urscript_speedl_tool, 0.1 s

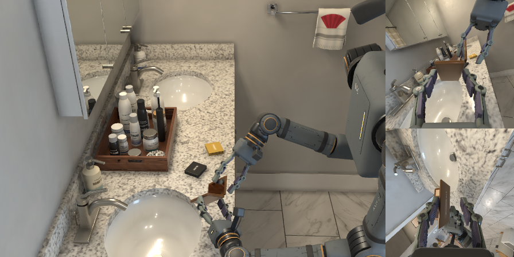R 62 963 1155, -61 66 -43, 77 63 -13, 49. L 18 968 1067, -28 -4 96, 87 41 27, 59. Camera 1106, -2 55 84, 100 4 0

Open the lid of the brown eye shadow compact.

speedl(in_tool([-0.001, 0.000, 0.006, 0.00, 0.00, 0.00]), a=5) # right
rq_move(232) # right
speedl(in_tool([0.003, 0.003, -0.001, 0.00, 0.00, 0.00]), a=5) # left
rq_move(135) # left
